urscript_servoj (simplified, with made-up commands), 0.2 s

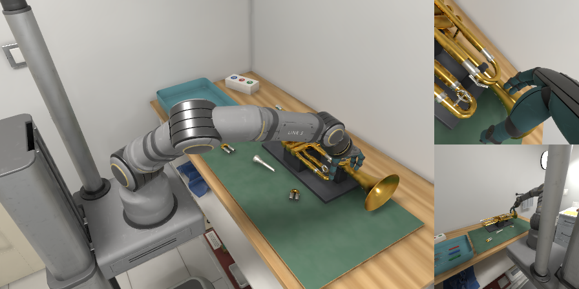R joints 69 46 57 91 -39 29 -3, 558 -199 143, 0 0 -100, 100 -2 0, 71, tips 13 -3 104, 20 81 105, 6 81 105. Torso joints 580. Base. Camera -11 -626 747, 33 73 -60, 88 -47 -8
servoj([1.2080, 0.7958, 1.0027, 1.5925, -0.6795, 0.5132, -0.0517])
rq_move(31)
set_thumb([0.013, -0.003, 0.104])
set_index([0.020, 0.081, 0.105])
set_middle([0.006, 0.081, 0.105])
set_torso([0.580])
set_base([0.000, 0.000, 0.0000])

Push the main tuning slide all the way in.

servoj([1.1893, 0.7784, 0.9869, 1.6175, -0.6847, 0.4901, -0.0208])
rq_move(30)
set_thumb([0.012, -0.002, 0.104])
set_index([0.020, 0.080, 0.105])
set_middle([0.005, 0.081, 0.105])
set_base([0.000, 0.000, -0.0004])
